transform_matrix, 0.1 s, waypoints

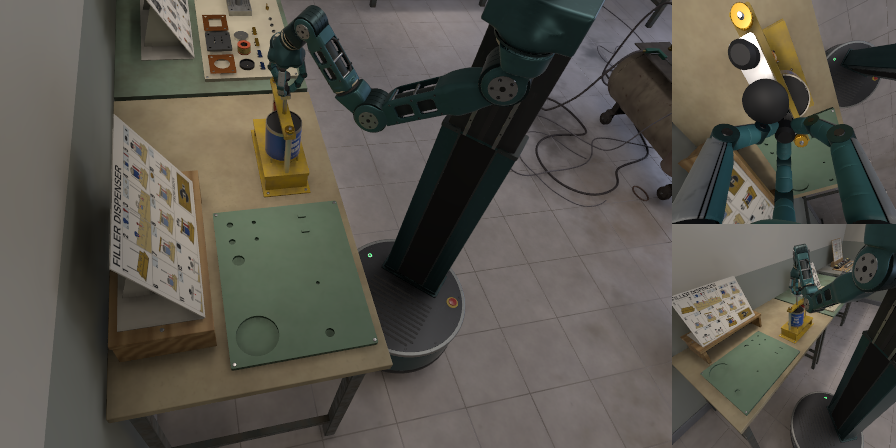R 140 -524 1084, -1 0 -100, 16 99 0, 17, tips 0 -16 151, 15 9 151, -14 8 151. Base. Camera 1084 73 1974, -56 -22 -80, -51 85 13
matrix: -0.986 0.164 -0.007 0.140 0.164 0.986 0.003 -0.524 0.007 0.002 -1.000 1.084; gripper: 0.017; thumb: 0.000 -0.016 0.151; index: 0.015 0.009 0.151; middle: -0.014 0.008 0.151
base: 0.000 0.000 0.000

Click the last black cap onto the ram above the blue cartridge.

matrix: -0.986 0.164 -0.004 0.140 0.164 0.986 0.000 -0.525 0.004 -0.001 -1.000 1.084; gripper: 0.019; thumb: 0.000 -0.018 0.151; index: 0.016 0.009 0.151; middle: -0.015 0.008 0.151
